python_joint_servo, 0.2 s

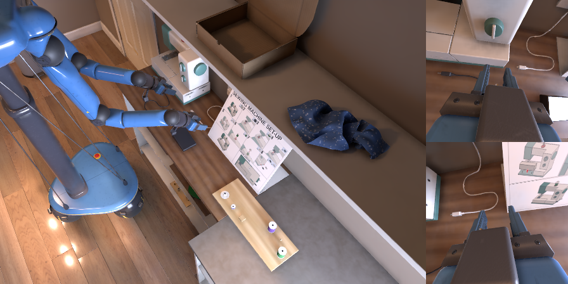R joints 34 8 85 29 -57 -44, 576 -435 866, 71 3 -71, 3 -100 0, 50. L joints -50 24 68 -36 -63 55, 557 -176 902, 71 -4 -71, -5 -100 0, 33. Torso joints 737. Base. Camera 20 -1350 2168, 33 49 -81, 82 -57 0
right.servo_j([0.588, 0.142, 1.475, 0.513, -1.001, -0.763])
right.gripper.move(0.050)
left.servo_j([-0.878, 0.417, 1.193, -0.623, -1.102, 0.967])
left.gripper.move(0.033)
torso.move(0.737)
base.move(0.000, 0.000, 0.000)

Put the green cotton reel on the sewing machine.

right.servo_j([0.591, 0.143, 1.472, 0.516, -1.002, -0.767])
left.servo_j([-0.880, 0.420, 1.188, -0.626, -1.103, 0.969])
base.move(0.001, -0.032, -0.012)
